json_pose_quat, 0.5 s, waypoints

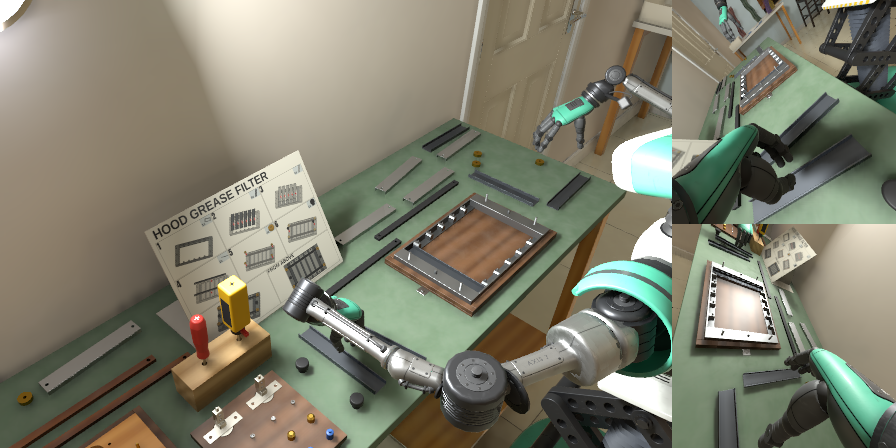R 472 -402 166, 0 0 -100, 63 78 0, 96, tips 15 -12 123, 21 106 124, 4 106 125, -13 107 122, -28 104 102. L 490 435 38, 0 1 -100, -2 100 1, 15, tips 15 -32 124, 23 -62 125, 6 -62 125, -10 -40 66, -22 -39 60. Base. Camera -43 1034 991, 54 -57 -62, -72 -69 1
{"right": {"position": [0.472, -0.402, 0.166], "rotation": [0.001, 0.332, 0.943, 0.000], "gripper": 0.096, "thumb": [0.015, -0.012, 0.123], "index": [0.021, 0.106, 0.124], "middle": [0.004, 0.106, 0.125], "ring": [-0.013, 0.107, 0.122], "little": [-0.028, 0.104, 0.102]}, "left": {"position": [0.490, 0.435, 0.038], "rotation": [0.001, -0.010, 1.000, 0.003], "gripper": 0.015, "thumb": [0.015, -0.032, 0.124], "index": [0.023, -0.062, 0.125], "middle": [0.006, -0.062, 0.125], "ring": [-0.010, -0.040, 0.066], "little": [-0.022, -0.039, 0.060]}, "base": [0.000, 0.000, 0.000]}

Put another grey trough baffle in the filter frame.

{"left": {"position": [0.490, 0.434, 0.016], "rotation": [0.001, -0.010, 1.000, 0.002], "middle": [0.006, -0.063, 0.125], "ring": [-0.010, -0.041, 0.066], "little": [-0.021, -0.039, 0.060]}}
